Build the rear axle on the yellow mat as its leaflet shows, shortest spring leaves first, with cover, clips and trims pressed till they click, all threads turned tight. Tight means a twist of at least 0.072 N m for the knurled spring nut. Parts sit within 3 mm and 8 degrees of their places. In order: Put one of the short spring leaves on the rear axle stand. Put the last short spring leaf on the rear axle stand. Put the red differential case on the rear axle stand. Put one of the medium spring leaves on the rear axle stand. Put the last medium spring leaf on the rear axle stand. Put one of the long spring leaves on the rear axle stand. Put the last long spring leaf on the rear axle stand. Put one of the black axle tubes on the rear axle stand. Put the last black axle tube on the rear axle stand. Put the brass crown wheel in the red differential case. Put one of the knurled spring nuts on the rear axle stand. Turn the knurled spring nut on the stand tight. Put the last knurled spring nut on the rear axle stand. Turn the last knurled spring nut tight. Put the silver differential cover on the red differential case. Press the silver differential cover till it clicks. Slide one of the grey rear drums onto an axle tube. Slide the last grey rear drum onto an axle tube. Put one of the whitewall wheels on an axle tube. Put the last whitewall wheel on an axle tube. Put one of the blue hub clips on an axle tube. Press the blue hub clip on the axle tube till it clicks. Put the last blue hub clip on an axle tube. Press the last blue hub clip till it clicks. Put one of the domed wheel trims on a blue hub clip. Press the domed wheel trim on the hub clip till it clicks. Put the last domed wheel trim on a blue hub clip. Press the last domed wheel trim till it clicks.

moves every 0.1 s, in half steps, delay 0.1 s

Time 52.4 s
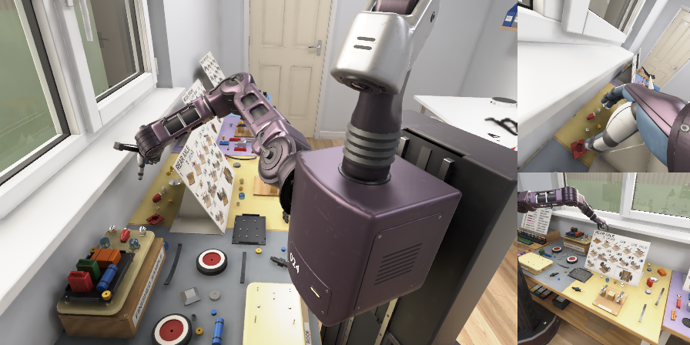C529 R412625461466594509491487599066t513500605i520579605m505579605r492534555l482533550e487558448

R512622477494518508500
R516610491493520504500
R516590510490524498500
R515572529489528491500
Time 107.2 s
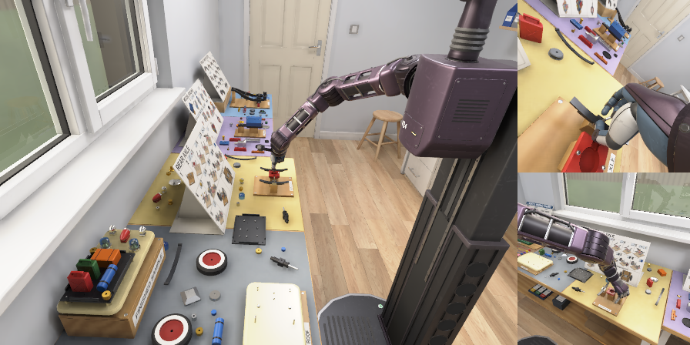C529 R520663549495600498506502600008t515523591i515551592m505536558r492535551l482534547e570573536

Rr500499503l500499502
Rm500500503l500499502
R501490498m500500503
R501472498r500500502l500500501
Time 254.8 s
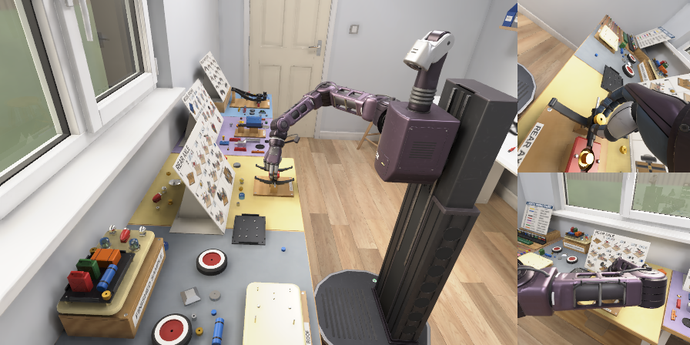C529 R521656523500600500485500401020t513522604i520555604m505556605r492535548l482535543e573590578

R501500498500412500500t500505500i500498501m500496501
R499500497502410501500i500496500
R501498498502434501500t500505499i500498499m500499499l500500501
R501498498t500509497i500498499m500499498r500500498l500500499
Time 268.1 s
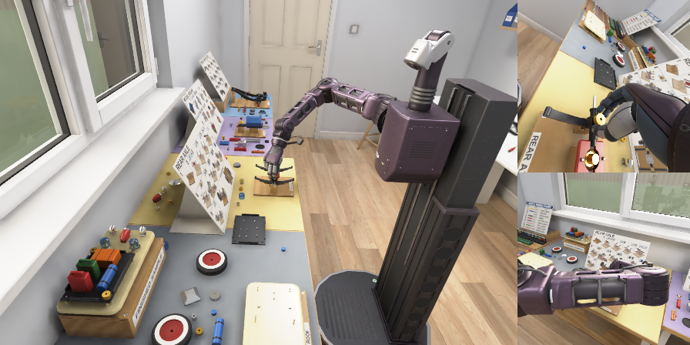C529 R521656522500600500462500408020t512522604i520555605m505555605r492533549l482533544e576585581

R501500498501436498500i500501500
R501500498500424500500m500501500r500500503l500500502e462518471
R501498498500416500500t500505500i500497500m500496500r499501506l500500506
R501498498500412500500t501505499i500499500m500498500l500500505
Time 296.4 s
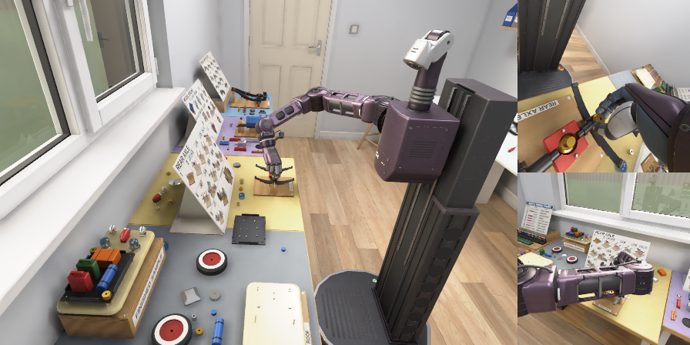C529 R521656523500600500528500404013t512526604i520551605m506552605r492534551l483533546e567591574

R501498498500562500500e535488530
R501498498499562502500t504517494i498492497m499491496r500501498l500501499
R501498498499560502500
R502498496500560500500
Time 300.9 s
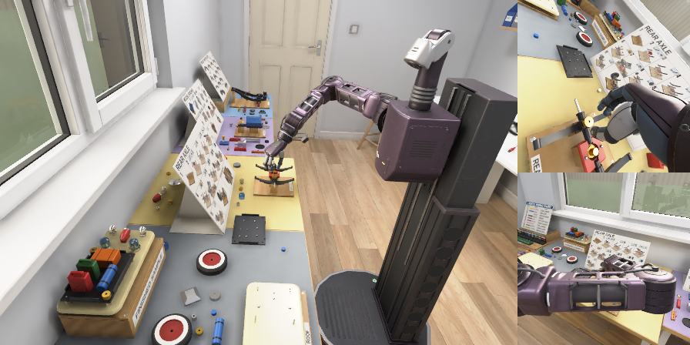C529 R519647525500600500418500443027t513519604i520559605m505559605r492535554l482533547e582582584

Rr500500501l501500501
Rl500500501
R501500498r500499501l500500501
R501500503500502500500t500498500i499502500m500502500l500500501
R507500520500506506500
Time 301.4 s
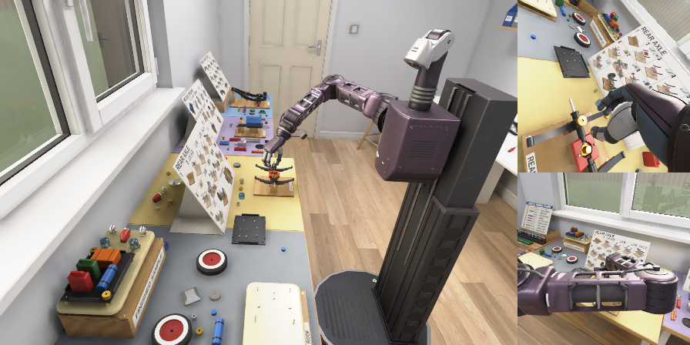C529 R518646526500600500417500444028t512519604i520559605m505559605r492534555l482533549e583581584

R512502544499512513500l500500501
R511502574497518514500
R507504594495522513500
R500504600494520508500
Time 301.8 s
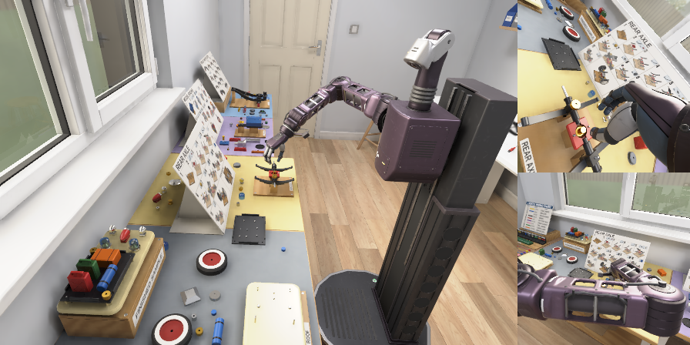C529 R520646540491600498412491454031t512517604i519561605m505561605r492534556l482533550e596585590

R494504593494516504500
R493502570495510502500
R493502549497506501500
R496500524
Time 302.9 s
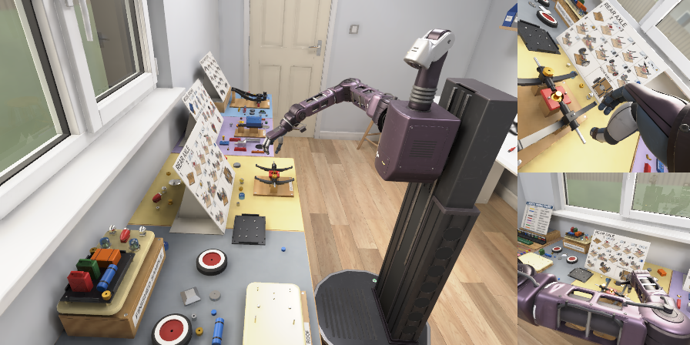C529 R518647557488599495408487462031t512517604i519561605m505561605r492534556l482533550e603586592

R500500496
hold
hold
R501498498
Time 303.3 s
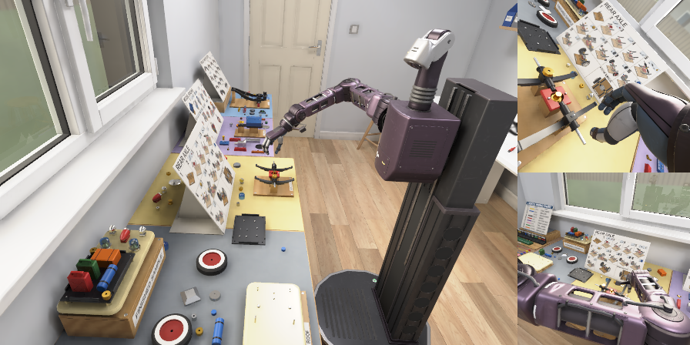C529 R518647557488599495408487462031t512517604i519561605m505561605r492534556l482533550e603586592

R501488498e499486502
R501472498e500470500
R501464498e499460502
R502466496e498464499
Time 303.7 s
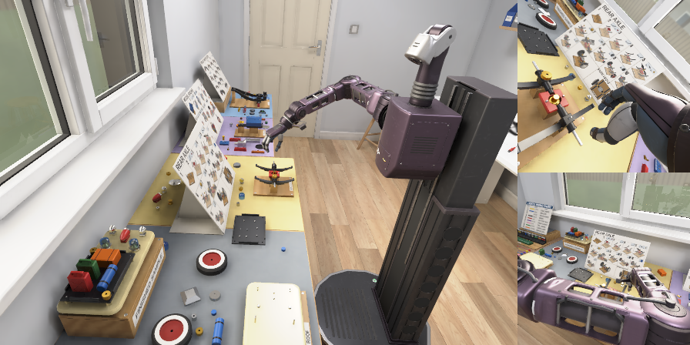C529 R518642557488599495408487462031t512517604i519561605m505561605r492534556l482533550e603581592

R499476497e499478502
Re502494501
hold
hold
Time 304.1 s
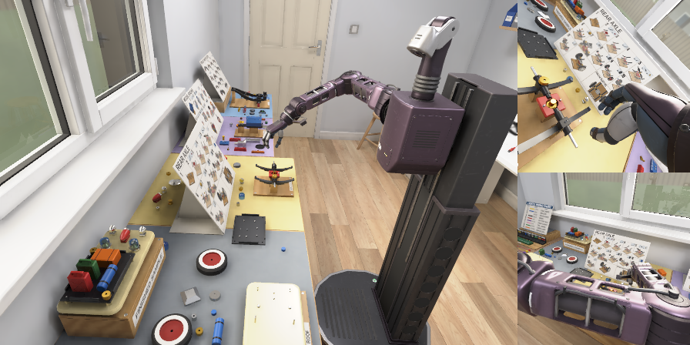C529 R518640557488599495408487462031t512517604i519561605m505561605r492534556l482533550e603578592

hold
hold
B505498500
B514496500
R498502499 B524493500
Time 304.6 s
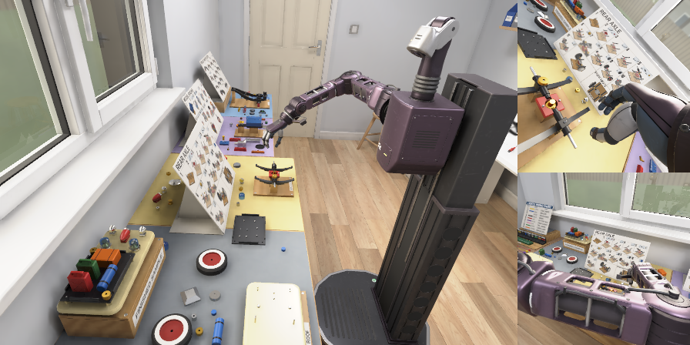C529 R517639558488599495408487462031t512517604i519561605m505561605r492534556l482533550e601578593

B533489500
B541486500
B548485500
B555483500
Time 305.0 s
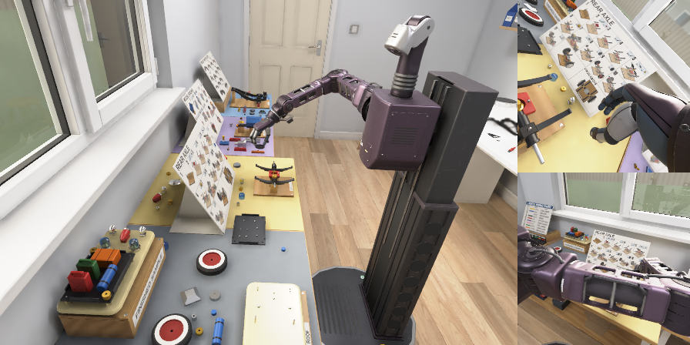C529 R499640564488599495408487462031t512517604i519561605m505561605r492534556l482533550e584578599

B560481500
B563480500
B564480500
B564480500
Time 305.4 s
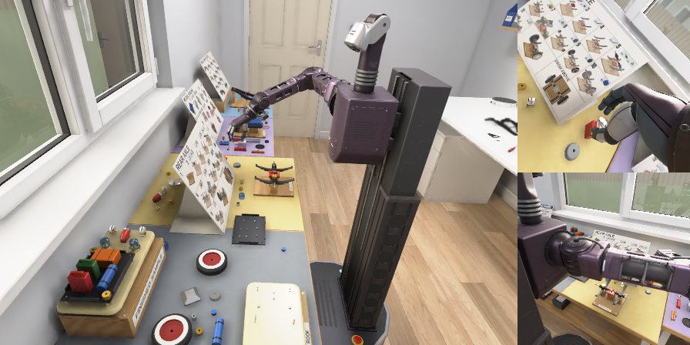C529 R472640574488599495408487462031t512517604i519561605m505561605r492534556l482533550e558578609

B564479501
B561480501
B556482500
B551484500
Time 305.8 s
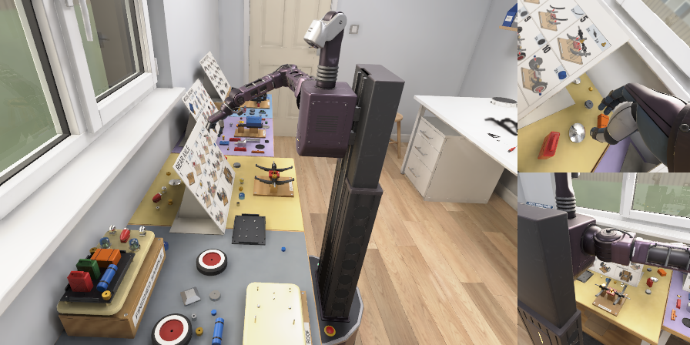C529 R446640584489599495408487462031t512517604i519561605m505561605r492534556l482533550e531578618

B543486500
B535489500
B527492500
B517495500
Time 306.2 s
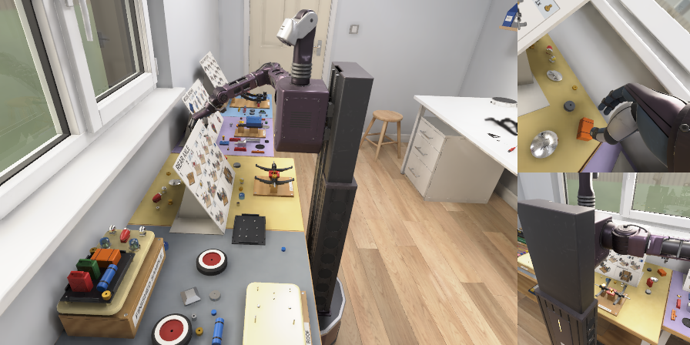C529 R430640590489599495408487462031t512517604i519561605m505561605r492534556l482533550e516578624

B507497500
hold
hold
hold
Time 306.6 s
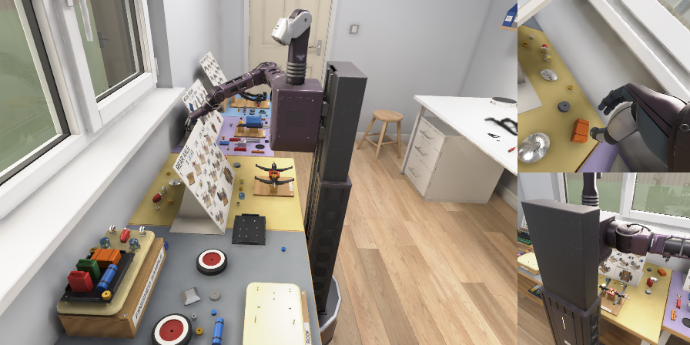C529 R429639590488599495408487462031t512517604i519561605m505561605r492534556l482533550e514578625

hold
hold
hold
hold
R501502498
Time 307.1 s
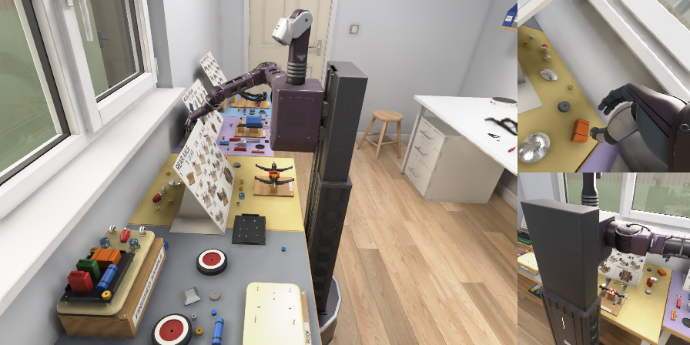C529 R429640590488599495408487462031t512517604i519561605m505561605r492534556l482533550e514578625

R501516498e500516500
R501530498e502532501
R501536498e502540501
R499528497e502532501
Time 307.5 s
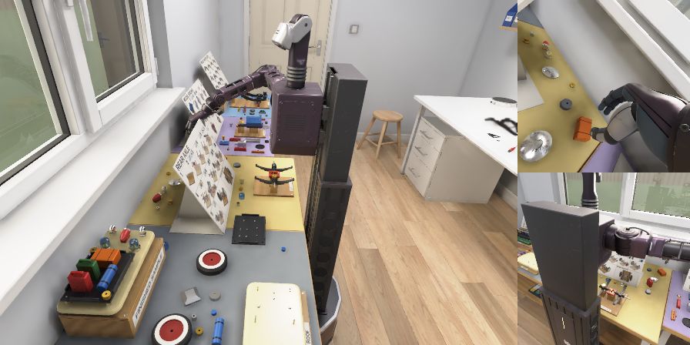C529 R429645590488599495408487462031t512517604i519561605m505561605r492534556l482533550e514583625

hold
R502502496
hold
hold
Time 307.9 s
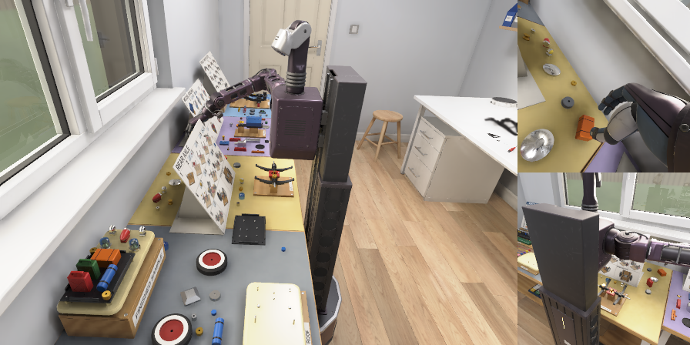C529 R429647590488599495408487462031t512517604i519561605m505561605r492534556l482533550e514585625

hold
R486502488503492508500
R469504476505484519500
R450510469498484532500
R440518462485488537500
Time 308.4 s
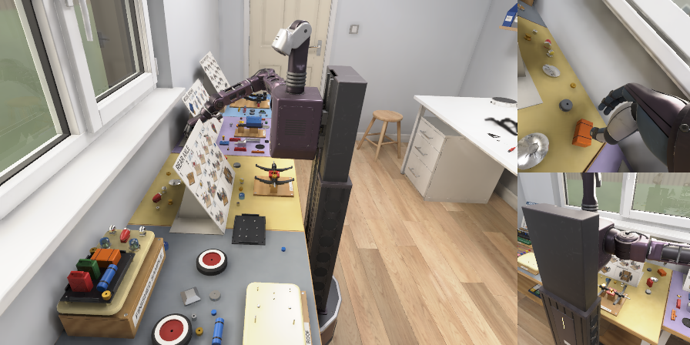C529 R424648587479598495413480456031t512517604i519561605m505561605r492534556l482533550e509586624

R441530454475496529500
R447538445470502516500
R462536445477506499500e467566480
R473528450488508488500e480570481
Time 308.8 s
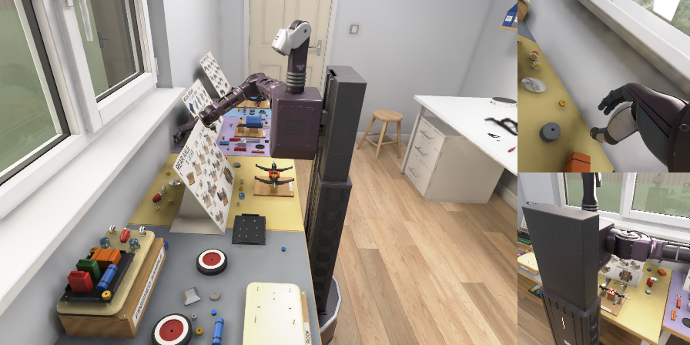C529 R412654577464591478419458459031t512517604i519561605m505561605r492534556l482533550e499595620

R481522457494510482500e482554482
R482522454498512480500
R479524446504514469500
R479522446511516463500
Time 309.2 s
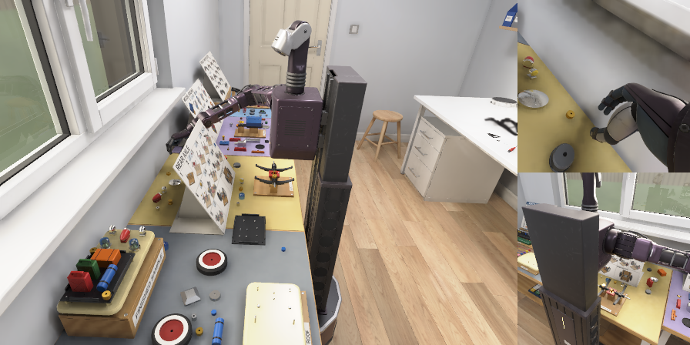C529 R408660567476594477411469467031t512517604i519561605m505561605r492534556l482533550e492605614

R482514454513514469500
R491508470511510479500
hold
hold
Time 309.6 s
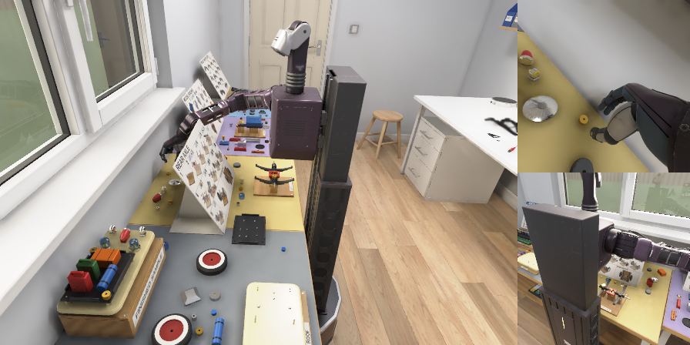C529 R405663559494599485404491474031t512517604i519561605m505561605r492534556l482533550e484606609

R503500499500500500500
hold
R500506494
R494522482
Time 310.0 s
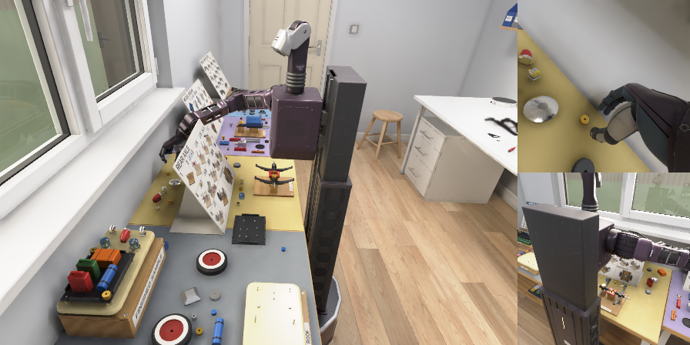C529 R405663559495599485404491474031t512517604i519561605m505561605r492534556l482533550e484607608

R491538475
R492544477
R495544485500500500500
R499538493
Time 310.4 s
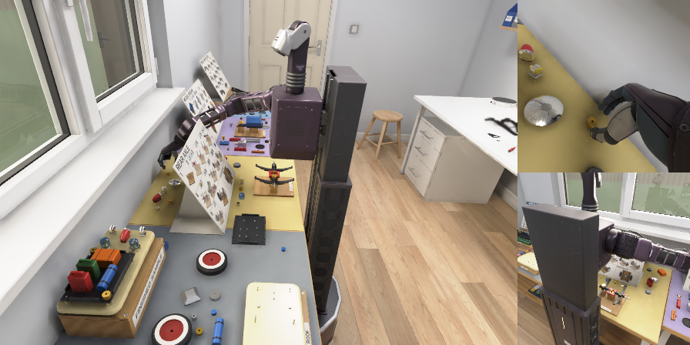C529 R403671555495599485404491474031t512517604i519561605m505561605r492534556l482533550e481612604

R502532496
hold
R501504498
Rt500502500i500499500m500498500
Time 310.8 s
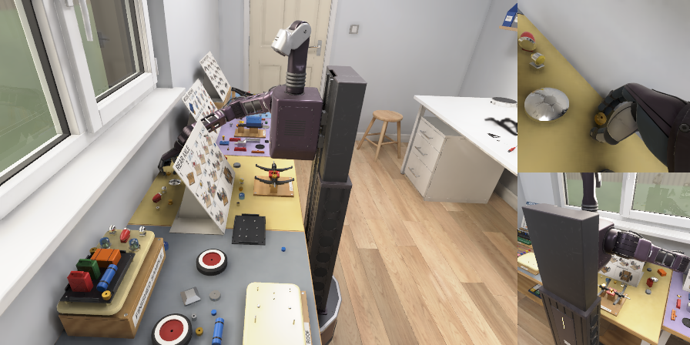C529 R403676555495599485404491474031t512517604i519561605m505561605r492534556l482533550e481614603

Rt500508501i501492501m500492501
Rt500505500i500499500m500499500r500500499
Rt501511498i500497499m500497499r500500498l501500498
Rt501516496i499495498m500494497r500500497
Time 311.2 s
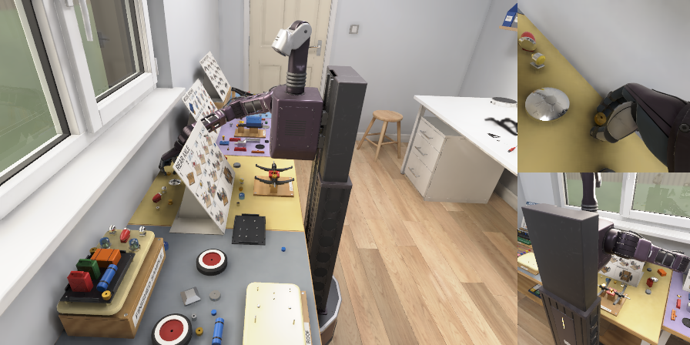C529 R403676555495599485404491474025t512520605i520557605m505557605r492534555l482533550e481614603

Rm500493498
Rt501508498r500500498l500500498
Rr500500498
Rr500500498l500500498
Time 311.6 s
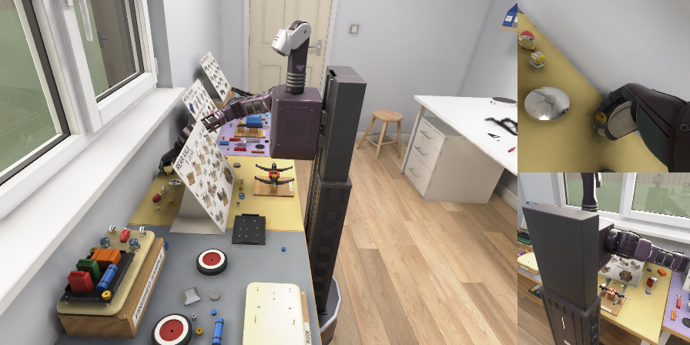C529 R403676555495599485404491474014t513528603i520555604m505555604r492534552l482533547e481614603

Rr500500498l500500498
Rt500507498i500496499r500500498
hold
Rr500501498l500501498
hold
R501496498
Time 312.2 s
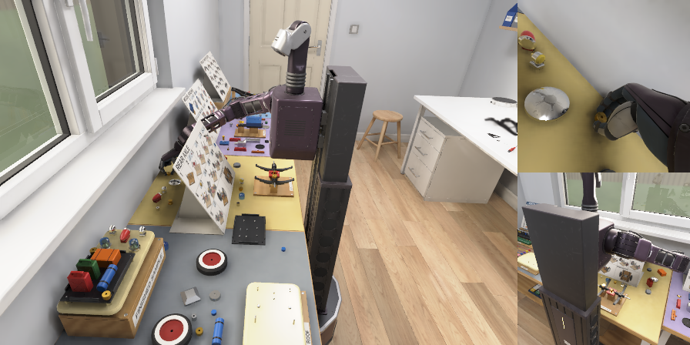C529 R403676555495599485404491474014t513528603i520554604m505555604r492534549l482534544e481614603

R501490498
R501482498m500495499r499501499l500501499
R501476498
R501472498
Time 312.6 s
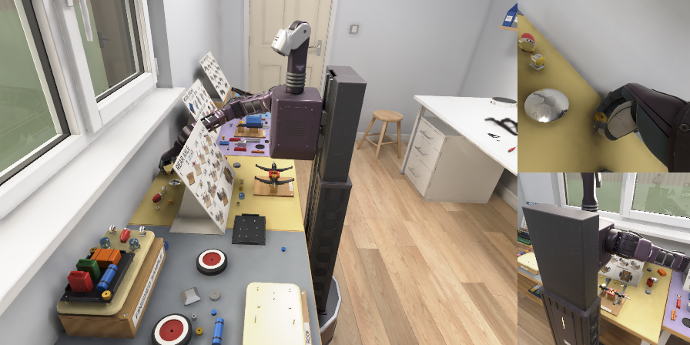C529 R403674555495599485404491474014t513528603i520554604m505554605r492535548l482535543e481613603

R500468500e499478508
R501466498
R503464497
R503472499
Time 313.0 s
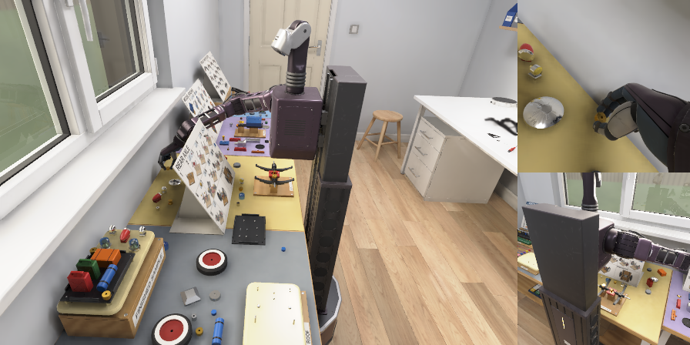C529 R403668555495599485404491474014t513528603i520554604m505554605r491535547l482535543e481609605

hold
hold
hold
R511492520493496512500
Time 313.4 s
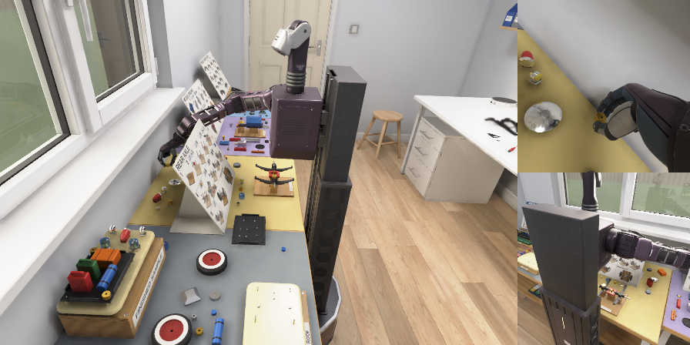C529 R403665555495599485404491474014t513528603i520554604m505554605r491535547l482535543e481608605

R525484545485494526500
R546474573479492541500
R564468591479490550500
R581466596486490550500
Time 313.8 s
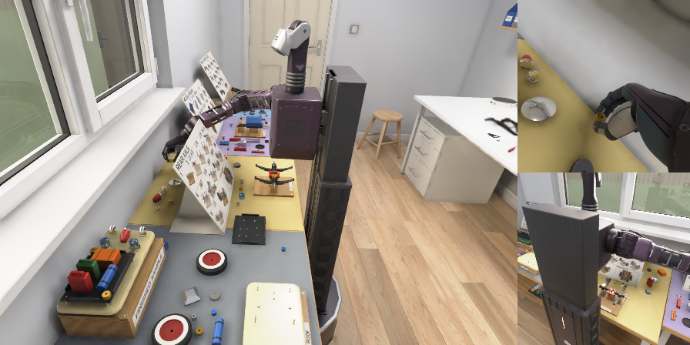C529 R409661566475593474410468472014t513528603i520554604m505554605r491535547l482535543e499606617

R593466588493490543500
R605470571505486535500
R613472556517482527500
R623474538527474520500
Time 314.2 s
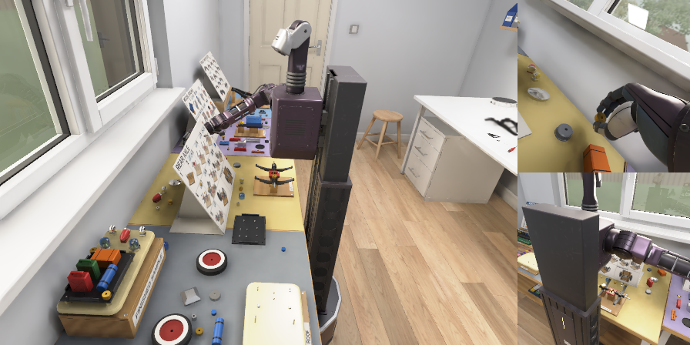C529 R428654584452582470426443465014t513528603i520554604m505554605r491535547l482535543e522597625

R628476521531466513500
R629482502533458509500
R631486487531450504500
R627490470525442497500
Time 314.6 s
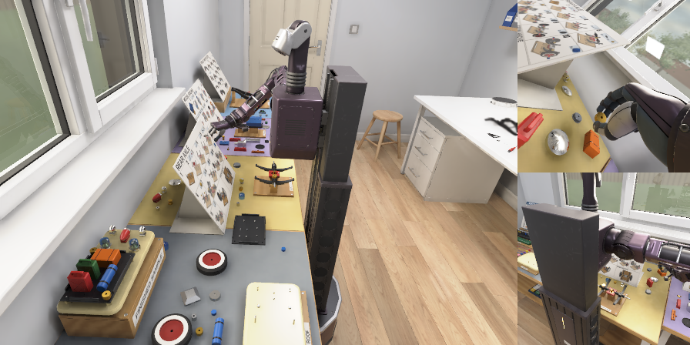C529 R454650588450583476444448435014t513528603i520554604m505554605r491535547l482535543e533575626

R621492459518440492500
R610498448510442487500
R595502444501448483500
R572504452496462483500
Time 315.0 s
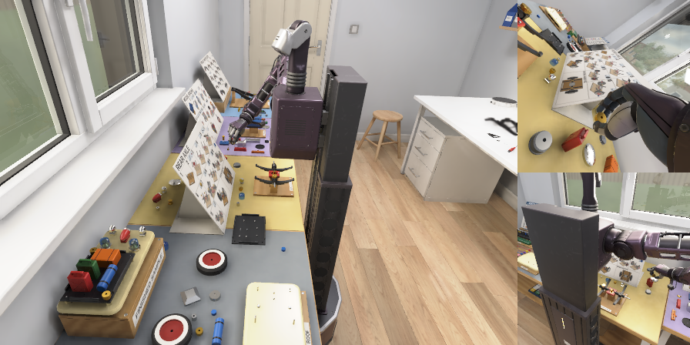C529 R479649579466589469473459413014t513528603i520554604m505554605r491535547l482535543e533564623

R548504463495474485500
R524502478
hold
R501500498
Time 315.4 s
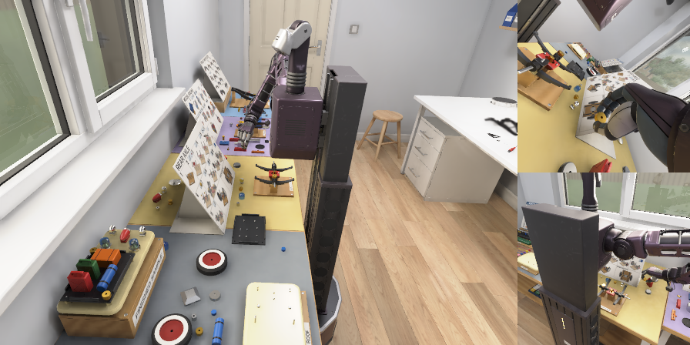C529 R488649572479590462484458410014t513528603i520554604m505554605r491535547l482535543e530563623

R501500498500498500500
hold
hold
hold
